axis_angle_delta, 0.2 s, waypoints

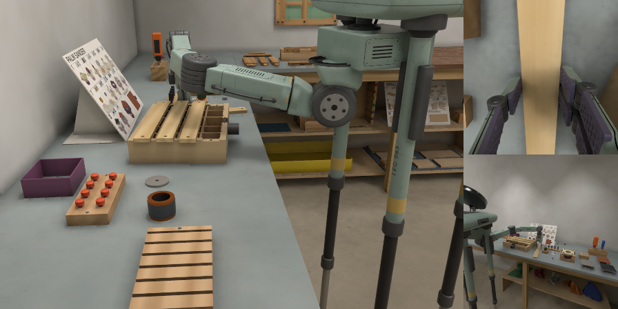R 501 -549 23, 0 0 -100, 9 100 0, 43. Base. Camera 794 921 455, -28 -88 -38, -95 31 -1

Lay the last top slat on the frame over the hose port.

position: 0.0 0.0 1.8; gripper: 3.4
base: 0.0 0.0 0.0
